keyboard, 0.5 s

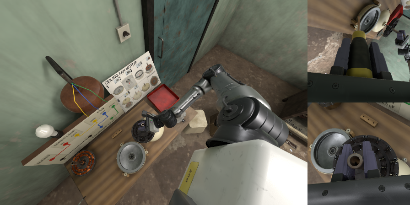R -71 657 161, -84 53 -11, -7 10 99, 17. L -384 609 -273, 30 71 64, 16 -70 70, 29. Base. Camera 1673, 0 90 44, 100 0 0

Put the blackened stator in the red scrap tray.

R> d56 w107 k5 e17 j1 x17 L> x29
